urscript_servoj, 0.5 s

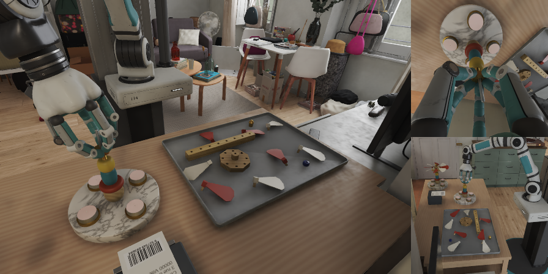R joints 32 22 91 18 69 -107, 564 -233 173, 14 25 -96, 36 89 28, 15, tips 0 -21 144, 19 -6 147, 8 11 145, -8 9 144, -17 -3 146. Torso joints 580. Base. Camera 959 -259 431, -68 47 -56, 55 83 3
servoj([0.5642, 0.3865, 1.5932, 0.3113, 1.1996, -1.8613])
rq_move(231)
set_thumb([0.000, -0.021, 0.144])
set_index([0.019, -0.006, 0.147])
set_middle([0.008, 0.011, 0.145])
set_ring([-0.008, 0.009, 0.144])
set_little([-0.017, -0.003, 0.146])
set_torso([0.580])
set_base([0.000, 0.000, 0.0000])

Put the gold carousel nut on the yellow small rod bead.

servoj([0.5622, 0.3846, 1.5918, 0.3062, 1.2059, -1.8546])
rq_move(233)
set_thumb([0.000, -0.022, 0.144])
set_middle([0.007, 0.011, 0.145])
set_torso([0.579])
set_base([0.000, 0.000, -0.0001])
